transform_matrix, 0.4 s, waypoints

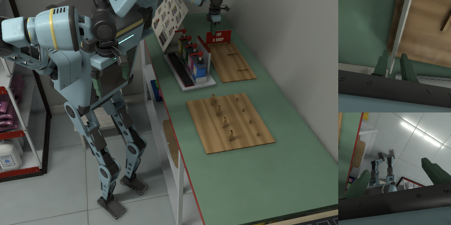R 356 -244 429, 0 0 -100, 0 -100 0, 110. L 124 786 106, 0 0 -100, 76 -65 0, 26. Base. Camera 1049 -824 1091, -46 59 -67, 79 62 0
right matrix: 1.000 0.000 0.003 0.356 0.000 -1.000 0.000 -0.244 0.003 0.000 -1.000 0.429; gripper: 0.110
left matrix: 0.654 0.757 0.001 0.124 0.757 -0.654 -0.001 0.786 0.000 0.002 -1.000 0.106; gripper: 0.026
base: 0.000 0.000 0.000

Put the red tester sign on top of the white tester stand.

left matrix: 0.654 0.757 0.003 0.124 0.757 -0.654 0.001 0.786 0.003 0.002 -1.000 0.095
